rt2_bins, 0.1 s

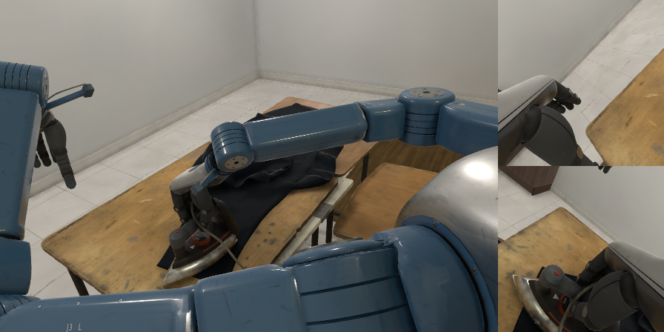R 610 410 191, 0 0 -100, 71 71 0, 17, tips 22 47 176, 30 86 179, 5 86 178, -18 88 172, -39 82 155. L 707 721 355, 0 0 -100, -88 -48 1, 136, tips 21 15 175, 30 -148 177, 6 -149 178, -18 -150 173, -40 -147 146. Camera -124 370 778, 85 -13 -51, -18 -98 -7

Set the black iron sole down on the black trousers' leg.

0 128 128 128 128 128 128 177 128 122 129 127 130 128 128 128 128 128 128 128 128 133 128 128 128 128 128 128 128 0 128 128 128 128 128 128 128 128 128 128 128 128 128 128 128
